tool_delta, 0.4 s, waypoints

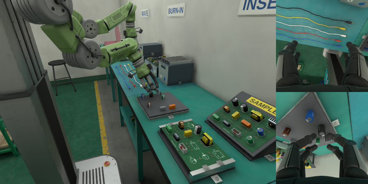R 75 357 756, 48 87 -12, 23 1 97, 28, tips 19 -22 147, 18 22 146, -18 22 146, -18 -22 146. L -52 211 1074, -1 100 0, 46 0 -89, 126, tips 18 74 147, 18 -74 147, -18 -74 147, -18 74 147. Base. Camera 1227, -1 44 90, 100 3 0

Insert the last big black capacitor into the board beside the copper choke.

R506501510500500500499t500499500i500500500m500499500r500500500 L500500500500500500500
